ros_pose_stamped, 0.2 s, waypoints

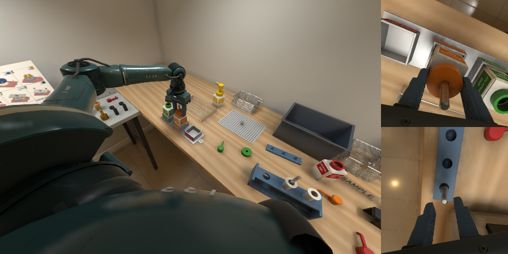R 269 -494 114, 1 0 -100, 99 15 1, 28. L 495 377 110, 0 -1 -100, 4 100 -1, 47. Base. Camera 96 44 541, 57 38 -73, 55 -83 0
right_pose: {position: {x: 0.2695, y: -0.4935, z: 0.1139}, orientation: {x: 0.652, y: 0.758, z: 0.004, w: 0.002}}
right_gripper: {position: 0.0279}
left_pose: {position: {x: 0.4950, y: 0.3766, z: 0.1097}, orientation: {x: 0.018, y: 1.000, z: -0.004, w: 0.002}}
left_gripper: {position: 0.0469}
base: {forward: 0.0000, left: 0.0000, turn_left: 0.000}

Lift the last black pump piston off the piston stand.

right_pose: {position: {x: 0.2692, y: -0.4932, z: 0.1139}, orientation: {x: 0.652, y: 0.758, z: 0.004, w: 0.002}}
left_pose: {position: {x: 0.4945, y: 0.3787, z: 0.1087}, orientation: {x: 0.074, y: 0.997, z: -0.001, w: 0.000}}
left_gripper: {position: 0.0410}
base: {forward: 0.0000, left: 0.0003, turn_left: 0.000}
